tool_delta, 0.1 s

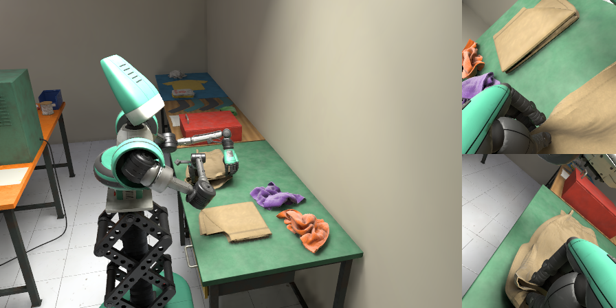R -200 970 1716, -4 99 12, -24 -12 96, 0, tips 15 30 123, 21 45 124, 3 46 125, -13 47 122, -28 49 110. L -9 969 1767, -3 100 7, -24 -8 97, 0, tips 17 -38 124, 22 -54 126, 2 -52 126, -13 -47 121, -28 -49 109. Base. Camera 1841, 0 43 90, 100 -1 0

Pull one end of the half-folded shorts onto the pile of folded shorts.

R499489483500500500499t504533485i498482491m503491495r500500500l500500500 L498488482500500500500t503465481i497522489m502512494r500500500l500500500 B500500500
